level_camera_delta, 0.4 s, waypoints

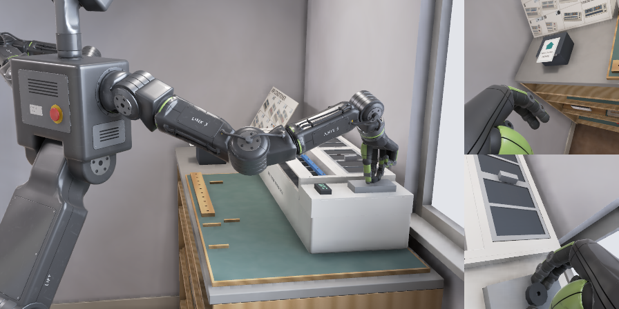R 363 442 1428, 0 100 -1, 59 1 81, 26, tips 15 27 125, 24 67 126, 7 68 126, -10 40 66, -22 39 60. L -387 390 1976, 0 100 1, -60 1 -80, 47, tips 15 -16 125, 24 -78 126, 6 -78 126, -10 -40 66, -21 -39 59. Base. Camera 639, 0 26 97, 100 -1 0

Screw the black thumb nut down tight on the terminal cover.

R500500500501488499481t501513496i499491497m499493497r500501498l500500498 L500500500500500500499t500500500i500499500m500499500r500500500l500500500 B500500500
